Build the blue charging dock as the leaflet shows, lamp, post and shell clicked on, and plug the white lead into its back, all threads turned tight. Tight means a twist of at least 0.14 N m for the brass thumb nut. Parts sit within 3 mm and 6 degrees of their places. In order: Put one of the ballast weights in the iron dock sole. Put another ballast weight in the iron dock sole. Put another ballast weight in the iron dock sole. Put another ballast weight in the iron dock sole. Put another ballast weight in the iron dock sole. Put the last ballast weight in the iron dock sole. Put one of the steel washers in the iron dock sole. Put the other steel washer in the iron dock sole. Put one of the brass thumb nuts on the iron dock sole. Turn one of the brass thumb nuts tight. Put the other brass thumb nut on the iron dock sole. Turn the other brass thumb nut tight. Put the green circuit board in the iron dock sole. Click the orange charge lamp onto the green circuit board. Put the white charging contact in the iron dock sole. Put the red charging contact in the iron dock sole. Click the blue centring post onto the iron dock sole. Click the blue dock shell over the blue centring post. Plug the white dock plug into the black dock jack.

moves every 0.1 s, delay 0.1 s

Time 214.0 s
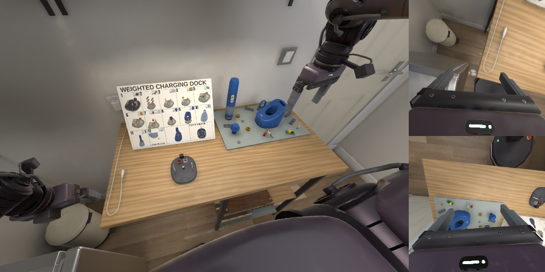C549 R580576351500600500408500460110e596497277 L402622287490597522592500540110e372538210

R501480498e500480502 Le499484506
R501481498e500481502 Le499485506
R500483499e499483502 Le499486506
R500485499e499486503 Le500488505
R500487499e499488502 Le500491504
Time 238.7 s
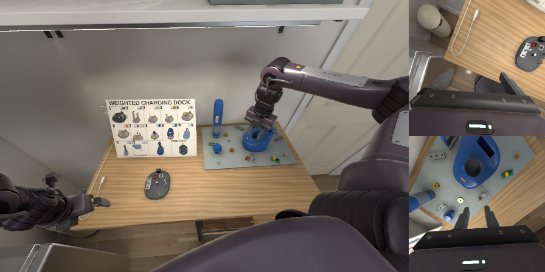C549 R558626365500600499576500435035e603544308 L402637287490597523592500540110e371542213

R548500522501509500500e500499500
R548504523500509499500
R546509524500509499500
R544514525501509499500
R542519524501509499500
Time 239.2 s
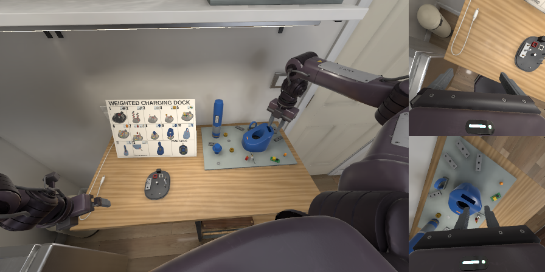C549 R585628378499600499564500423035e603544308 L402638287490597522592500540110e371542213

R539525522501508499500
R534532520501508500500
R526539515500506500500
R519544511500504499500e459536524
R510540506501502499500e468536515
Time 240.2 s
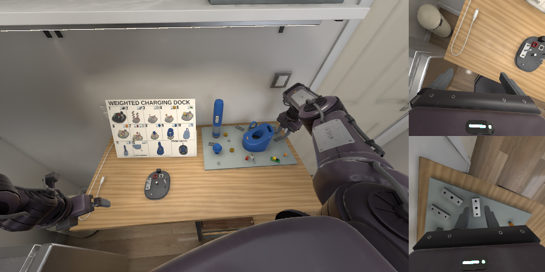C549 R609659392500600500550500413035e579566324 L402637286490597522592500540110e371542213

R498499498
hold
R499499497
R497505497500501500500
R496512497
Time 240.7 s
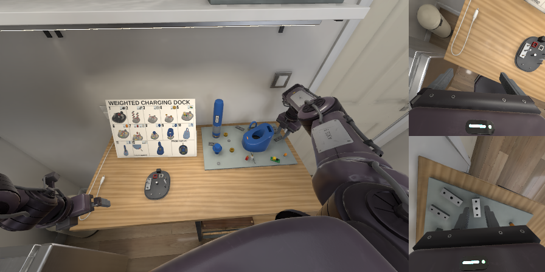C549 R609659392500600500550500413035e578566324 L402637286490597522592500540110e371542213

R496514497
R498510497
R499504497
R499500497
hold
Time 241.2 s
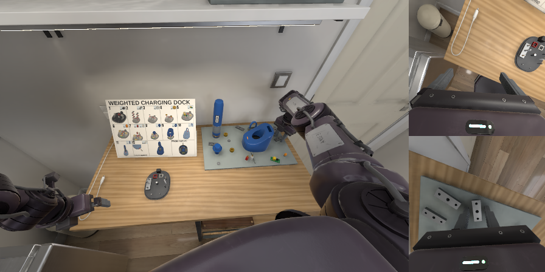C549 R608665392500600500549500413035e576571324 L402637286490597522592500540110e371542213

R499499497500500500465
hold
hold
hold
hold
hold
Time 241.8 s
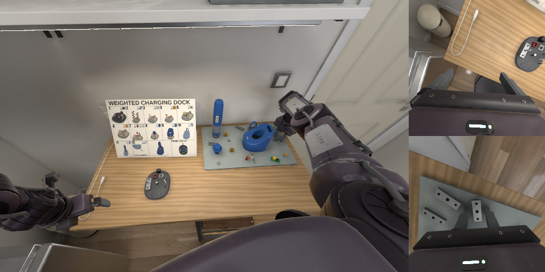C549 R608666392500600499549499413035e576571324 L402637286490597522592500540110e371542213

hold
hold
hold
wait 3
R498497496
R497497496
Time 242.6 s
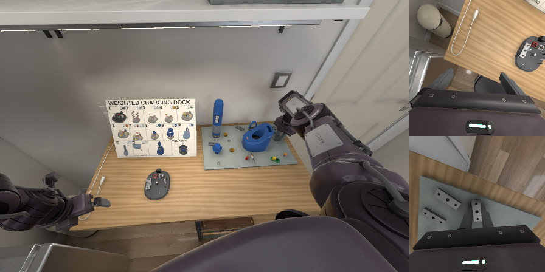C549 R608666392500600500549500413019e576571324 L402637286490597522592500540110e371542213

hold
hold
hold
R499493497
R499486497
R498473496
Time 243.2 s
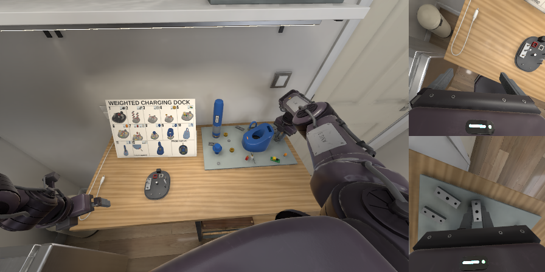C549 R607665392500600500549500413019e577570324 L402637286490597522592500540110e371542213

R497461495
R492452492500499500500
R487450488500497500500
R479452484500494501500
R471458480499492501500
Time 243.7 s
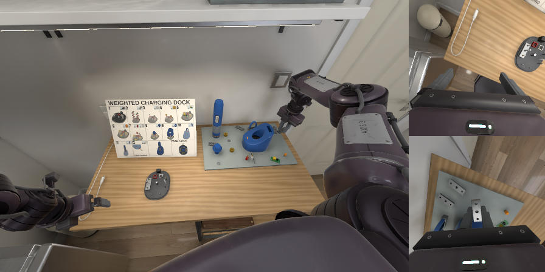C549 R604644390500600500551500414019e591553318 L402637286490597522592500540110e371542212

R464469477499491500500
R458478475500489500500e515489485
R454486475500489500500e510495490
R452492475499489500500e504499496
R451498476499489500500e499498501
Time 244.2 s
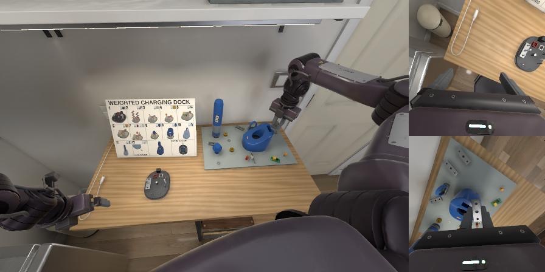C549 R584628378500600501566500425019e603545308 L402637287490597522592500540110e371542213

R450501477499489501500e496498504
R451504478499490501500e492499508
R451506478500490500500e490498510
R450507479500490500500e485498514
R451508479500490501500e481497516
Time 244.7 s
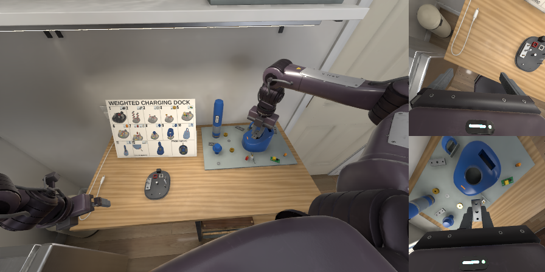C549 R557630366501600500580500440019e601545310 L402638287490597522592500540110e371542213

R451509479500490501500
R451507480500490500500
R452508479500490500500
R452508479500490501500
R453507478500490500500
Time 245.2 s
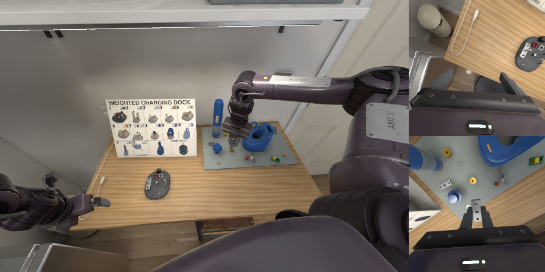C549 R530635356501600500590500457019e590544319 L402637287490597522592500540110e372542213

R452506478500489500500e463497518
R452507478500489500500
R453506478500489500500
R453506477500490501500
R453506478500490501500
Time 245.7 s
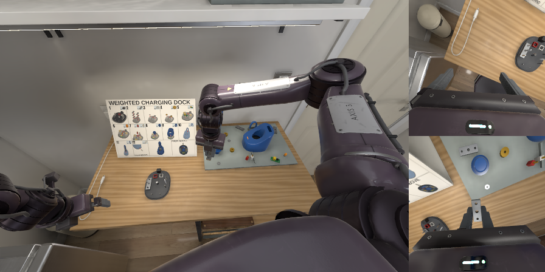C549 R503639344501600500597499476019e570544328 L402637287490597522592500540110e372542213

R454507478500490500500e453504507
R453508479500491500500e451504504
R453509479500491501500e451505500
R453509479500491501500
R454511480500492500500
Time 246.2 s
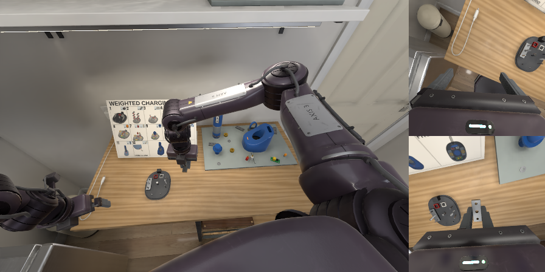C549 R476644332500600500600500495019e545547331 L402638287490597522592500540110e372542213

R456513481500493500500
R467515485501495501500
R480516491501496501500
R492513496
R500508499
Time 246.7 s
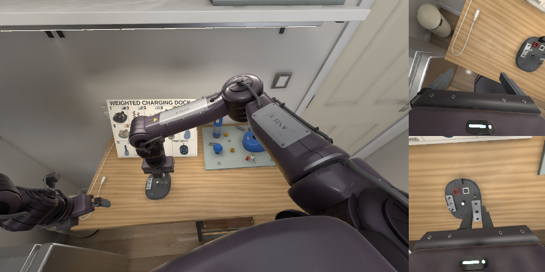C549 R456652324501600501600499507019e523553327 L402638287491597523592500540110e373542213

hold
hold
R501499499
hold
hold
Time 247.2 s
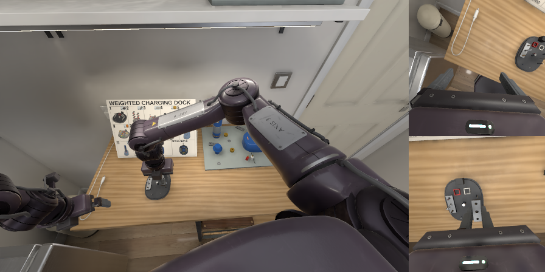C549 R455655324500600501600500507019e522554326 L402638287490597522592500540110e372542213

hold
R503499500
R504500501
R503500501
hold
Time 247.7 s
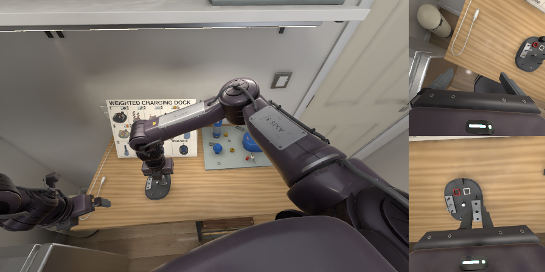C549 R455655324500600501600500507019e523554326 L402638287490597522592500540110e372542213

hold
R501501501
R501503502499499500500
R502503501
R502502500
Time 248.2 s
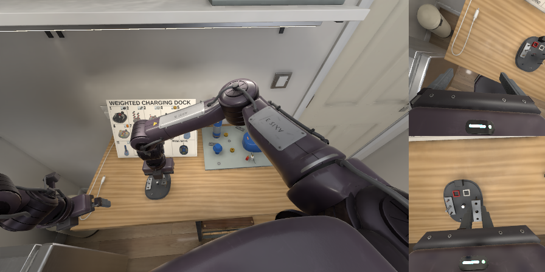C549 R455656325501600500600499508019e522555326 L402638287490597523592500540110e372542213

hold
hold
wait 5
R501502500
R501504500
hold
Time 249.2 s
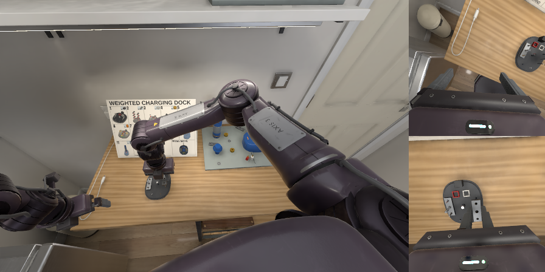C549 R455657325500600500600500508019e522556326 L402638287490597523592500540110e372542213

hold
hold
R502503499
R502507499
R501509499
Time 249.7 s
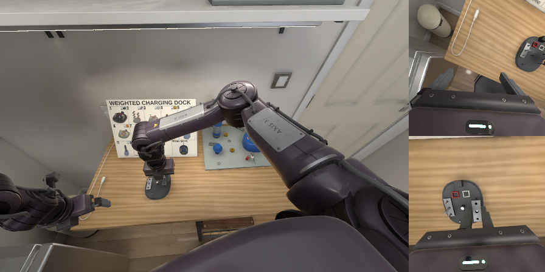C549 R456658325501600500600499508019e522557326 L402638287490597523592500540110e372542213

R501510500
R501511500
R502510500
R502507500
R501504500
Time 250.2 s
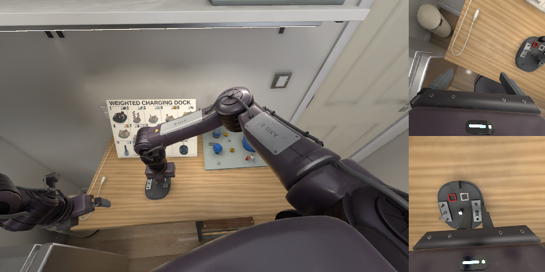C549 R456664325501600500600499508019e521560325 L402638287490597523592500540110e372542213

R501502500
hold
hold
R501500500501500500510
R501499500501500500508
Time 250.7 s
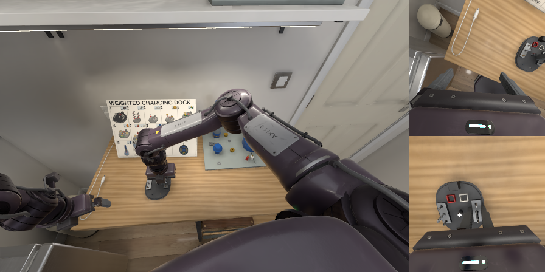C549 R455666325501600500600499508019e521561325 L402638287490597523592500540110e372542213

R502499500500500500500
hold
hold
R501499498
hold
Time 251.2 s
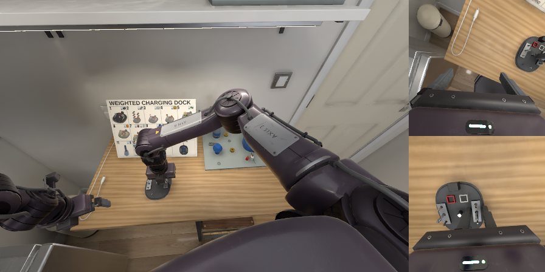C549 R456666325501600500600499508027e521561325 L402638287490597522592500540110e372542213

hold
hold
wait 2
R502490499
R502481499
R501477500
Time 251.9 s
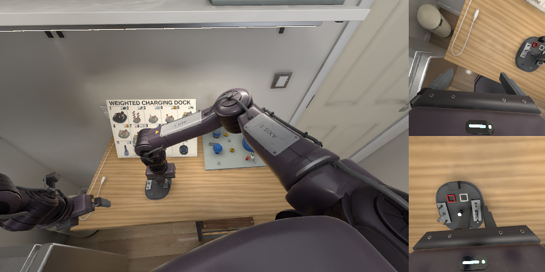C549 R456664325501600500600499508027e521560325 L402638287491597522592500540110e372542213

R504477501e503485502
R512475506501501500500
R523475513501502500500
R534478520502503500500
R542483525503503500500
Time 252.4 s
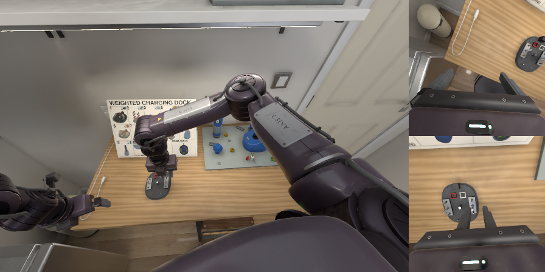C549 R461651328501600501600499506027e528551328 L402638287491597523592500540110e373542213

R545487527503503500500
R545489527502503500500
R544490527502503500500e539490501
R544490527503503500500e537488498
R544491527504503500500
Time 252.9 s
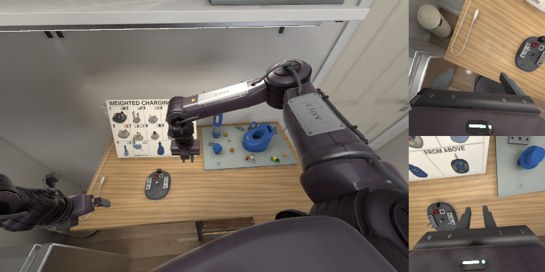C549 R483644343500600506600500500027e551545331 L402638286491597523592500540110e372542213

R545493527504503500503
R546494528503504500500
R546495527503504500504
R545494528503503499500
R544494527503502499500e526496490
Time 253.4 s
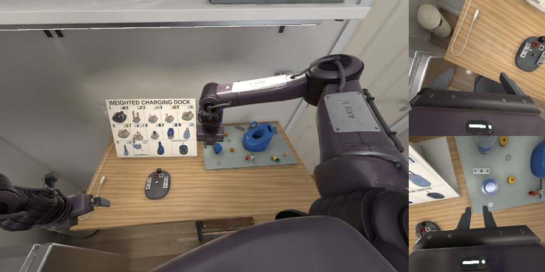C549 R508640359501599513600500494027e572542327 L402637287490597523592500540110e372542213

R544493527504502500500
R545493527504503500500
R545493527503502499500
R544492527502501499500
R544491527503501500503
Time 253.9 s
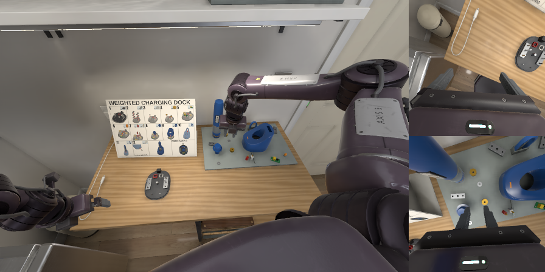C549 R533637374502598518599500490031e587542320 L402637287490597522592500540110e372542213

R544491527503501500500e512499492
R544491527503501499500e508498494
R544491527503501499504
R545494525503502500500
R545497525503502500500
